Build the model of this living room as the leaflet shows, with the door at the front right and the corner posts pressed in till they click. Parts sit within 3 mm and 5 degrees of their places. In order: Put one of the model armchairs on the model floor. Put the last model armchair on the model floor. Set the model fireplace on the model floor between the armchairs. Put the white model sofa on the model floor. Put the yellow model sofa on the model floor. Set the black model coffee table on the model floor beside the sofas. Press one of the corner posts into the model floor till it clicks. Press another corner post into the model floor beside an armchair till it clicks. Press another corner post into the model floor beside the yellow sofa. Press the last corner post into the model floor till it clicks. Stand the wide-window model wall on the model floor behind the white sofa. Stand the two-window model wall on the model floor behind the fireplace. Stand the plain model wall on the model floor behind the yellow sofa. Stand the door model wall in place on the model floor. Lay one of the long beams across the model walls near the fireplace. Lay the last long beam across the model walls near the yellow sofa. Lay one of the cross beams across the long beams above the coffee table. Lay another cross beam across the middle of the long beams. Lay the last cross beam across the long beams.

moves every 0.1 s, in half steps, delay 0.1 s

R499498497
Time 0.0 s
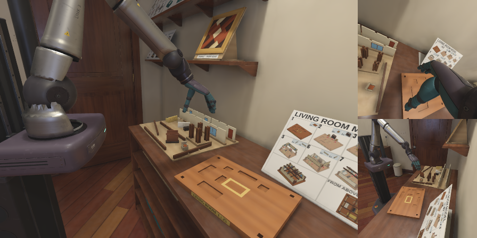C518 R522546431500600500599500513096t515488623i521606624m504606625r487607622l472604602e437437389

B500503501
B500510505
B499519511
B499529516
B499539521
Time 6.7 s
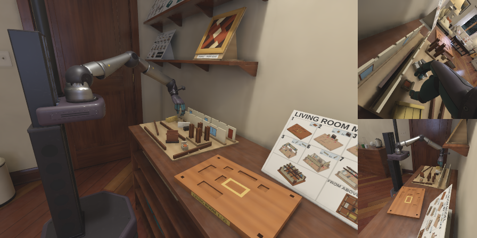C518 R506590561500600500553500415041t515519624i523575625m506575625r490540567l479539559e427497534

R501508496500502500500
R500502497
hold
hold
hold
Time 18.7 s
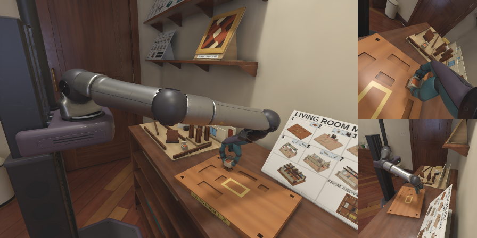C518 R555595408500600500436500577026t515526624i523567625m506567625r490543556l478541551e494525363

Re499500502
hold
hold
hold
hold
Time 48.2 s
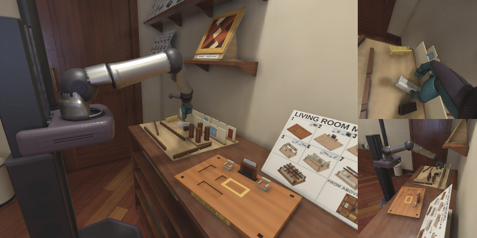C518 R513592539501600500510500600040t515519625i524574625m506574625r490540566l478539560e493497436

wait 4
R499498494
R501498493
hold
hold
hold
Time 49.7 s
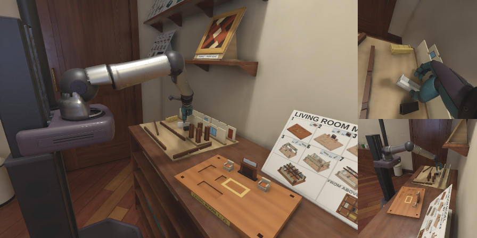C518 R513595538500600500509500600040t515519625i524574625m506574625r490540566l478539560e494499435

R500542497t500506500i500495500m500495500
R500534497
R500526497i500495500m500495500
Rt500505500i500495500m501495500
R500506497t500504500i500495500m501495500
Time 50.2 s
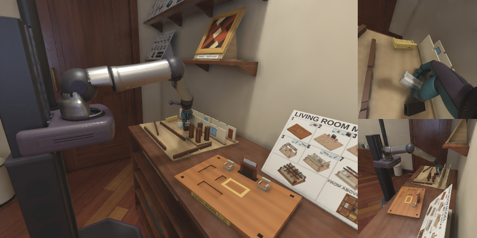C518 R513602538499600500509500600029t515525625i524569625m506569625r490540566l478539560e494505436

Rt500500499i500498500m500499500
Rt500506498i499498499m500498498r500500499l501501499
Rt501512497i499496499m499495498r500500497l501501498
R498496499t501516496i499494498m500493497l501500497
R498484499t501514497r500500497l501500497e502498494
R500468497i499493498r500500497
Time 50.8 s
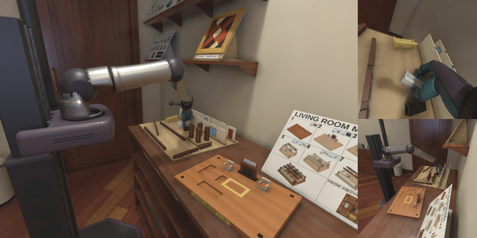C518 R513603538499600500509500600026t515527624i524567625m506567625r490540564l479539558e494505436

R499438494500502500500r500500497l501500498
R501410488500506500500m499493498r500500497l500500498
R501388476500512500500
R505380461500520500500r500501497l500500498
R507392439500530500500
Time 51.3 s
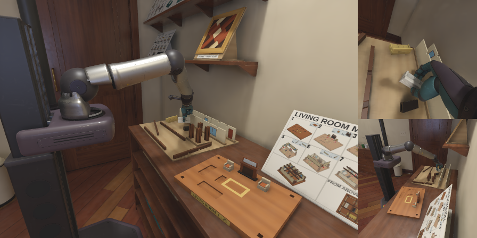C518 R513591537500600500511500599025t515527624i524567625m506567625r490540560l479539554e493496434

R509410423500538500500r500501498l500501498
R510438409500544500500
R513458403500548500500r500501498
R514476399500550500500
R515486397500552500500r500501499l500501499
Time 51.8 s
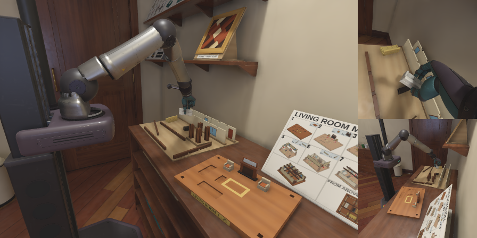C518 R515575523500600500535500594025t515527624i524567625m506567625r490541557l478540552e484471428

R515492397500552500500
R515492397500552500500
R515492397500552500500
R515492397500552500500
R514492399500552500500
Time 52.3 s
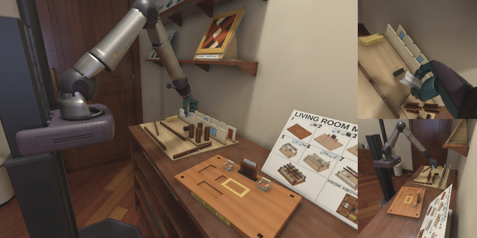C518 R518573503500600501565500576025t515527624i524567625m506567625r490542556l478541551e467455433

R514492399500552500500
R515492397498550499500
R515492397498550499500
R516492398498550499500
R513494399500552500500
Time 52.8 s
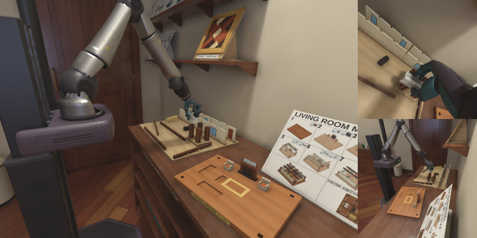C518 R521572483500600501587500549025t515527624i524567625m506567625r490542556l478541551e453450441

R513494399500552500500
R513494399500552500500
R513494399498552499500
R513496399498552499500
R513496399498550499500
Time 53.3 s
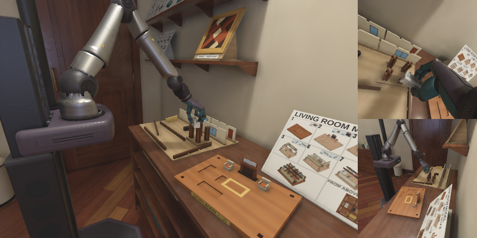C518 R524571464500600501599500515025t515527624i524567625m506567625r490542556l478541551e445449447

R514496399500550500500
R512494397500550500500
R512494397500552500500
R514494399500552500500
R514496399499552502500
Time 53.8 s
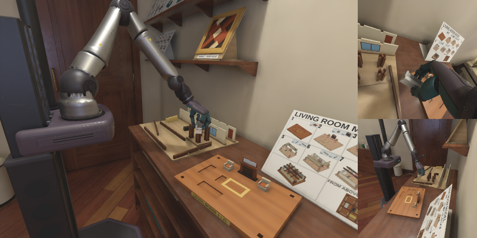C518 R527571444500600501598500481025t515527624i524567625m506567625r490542556l478541551e442452451

R514496399500552500500e518516509
R514496399498550499500e522518507
R514504399498550499500e531524509
R512514400498550499500
R511536405500548500500
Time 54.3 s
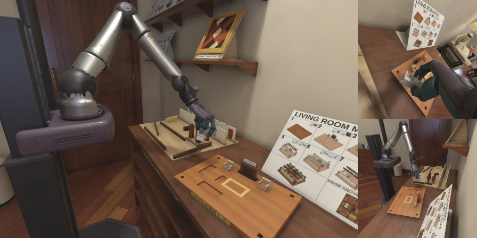C518 R530570425501600500585500448025t515526624i524567625m506567625r490542556l478541551e446455453

R511558412500544500500
R510584426500536500500
R508598445500528500500
R503600464500518500500
R500592477
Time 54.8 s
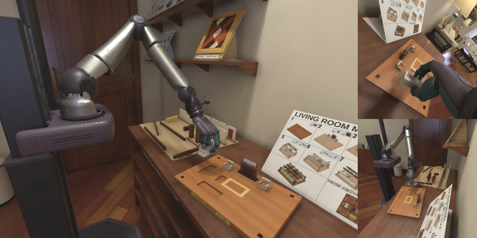C518 R532582409501600500567500426025t515526624i524567625m506567625r490542556l478541551e458466456

R499570489
R498548493500502500500
R500526497
hold
R498506499
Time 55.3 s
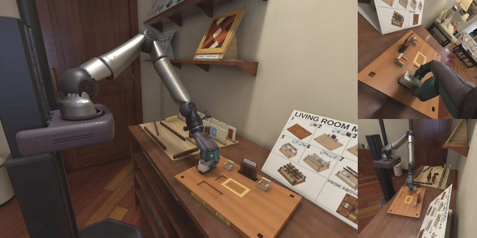C518 R532596406500600500564500423025t515526624i524567625m506567625r490542556l478541551e466477459

R498502499
hold
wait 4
R498500499500500497500
R497502498
R497508498499498494500
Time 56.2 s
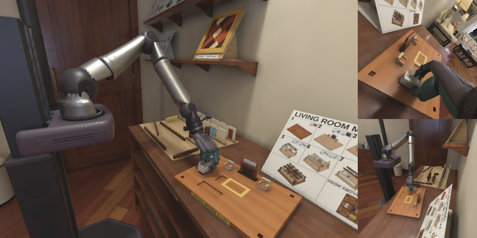C518 R532597406501600500564500423025t515526624i524567625m506567625r490542556l478541551e466478460

R498512496
R498514496
R500514497
R498510499
hold
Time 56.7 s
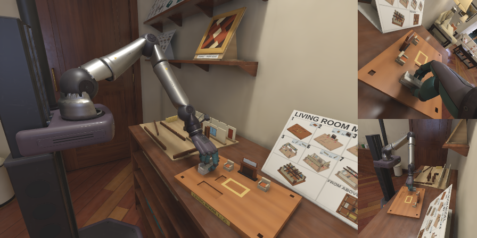C518 R532599406503600500565498424025t515526624i523567625m506567625r490542556l478541551e466481461

R498502499
hold
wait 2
R500500497t500510497i500496499m500495498r499501500
Rt500504500i500499500m500498500r500501500
Rt500499500i500501500m500501500r500499500
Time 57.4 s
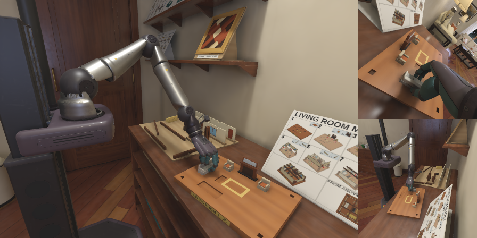C518 R532600406503600500565498424025t515526624i524567625m506567625r490542556l478541551e467482462

R498498499t500499500m500501500r500499500
R498488499t500497500i500503500m500503500
R498472499t500495500i500505500m500505500
R498440506500498500500t500483500i500517500m500517500r500498503l501498503
R495414516500494500500t500473500i500527500m500527500r500499506l501498505
R489402540500488500500t500471499i500526501m500530500r500499505l500499504
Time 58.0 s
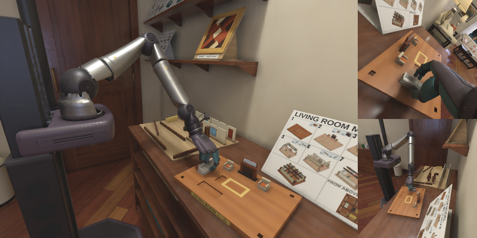C518 R532596406503600500565498424041t515518625i524575625m506575626r490541557l478541552e465479461

R481404566500482500500r500500503l500500502
R475418593500474500500i500508499r500500502l500500502
R469438613500468500500r500500502
R465460625500462500500r500500502
R463476634500460500500r500500502l500500502
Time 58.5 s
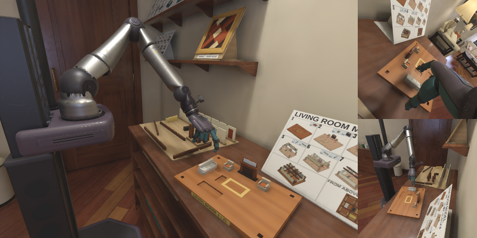C518 R530580417503600500573498431096t515490624i524601626m506604626r490540563l478539557e449465461

R464486640502460501500r500500502
R463490644500458503500r500500502
R463492644500458503500l501500501
R462492643500458500500
R462494643500458500500
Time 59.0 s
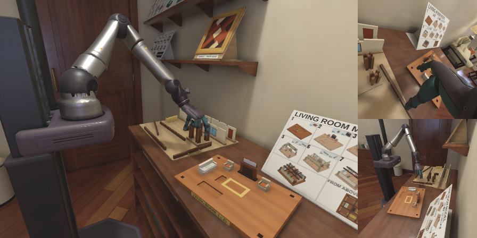C518 R522576447502600500590498456096t515489623i524603625m506605626r490540566l478539559e433462465

R462494643502458501500
R463494644502458501500
R462494643502458501500
R462494643500458500500
R460494644500458500500e483502505
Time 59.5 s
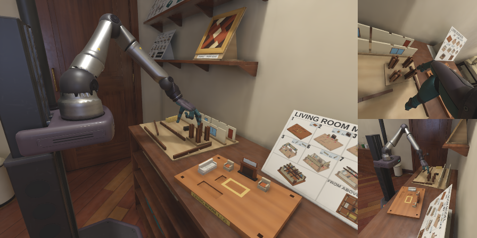C518 R514575476502600501599499483096t515489623i524603625m506605626r490540566l479539559e423462467

R462494646500458500500e492504504
R463492644502458501500e499506504
R463492644502458501500e504510508
R462492643502458501500e508512509
R462492643500458500500e514516511
